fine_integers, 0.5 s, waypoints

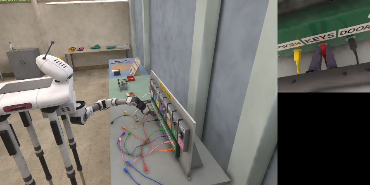R 853 28 68, 70 -10 -70, -15 -99 0, 13. Base. Camera 375 -1157 879, 26 87 -42, 95 -30 -4
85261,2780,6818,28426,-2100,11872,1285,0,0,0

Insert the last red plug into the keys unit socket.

85026,2871,7036,28452,-2072,11859,2985,-18,4,3
